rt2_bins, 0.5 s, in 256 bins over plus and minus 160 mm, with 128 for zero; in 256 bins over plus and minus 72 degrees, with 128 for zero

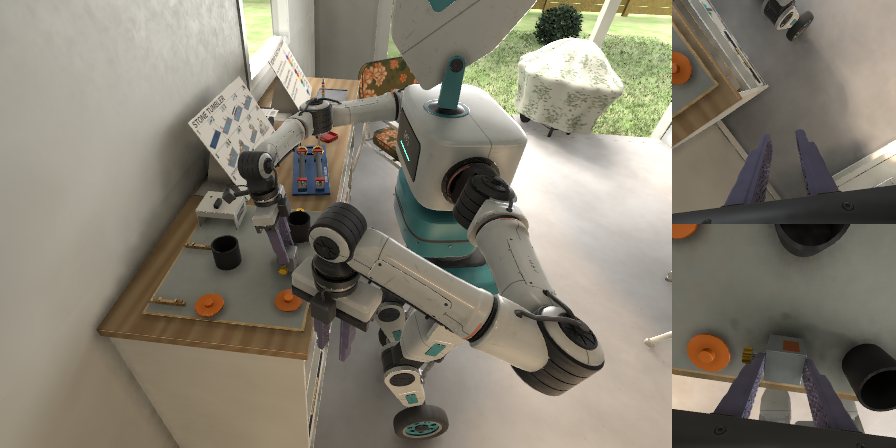R 444 78 68, -20 3 -98, -16 -99 0, 50. L 340 430 178, 0 0 -100, -82 58 0, 32. Base. Camera 372 787 750, -6 -77 -64, -100 6 2

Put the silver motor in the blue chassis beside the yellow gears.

0 124 85 179 128 129 130 176 128 128 128 128 128 128 191 128 128 128
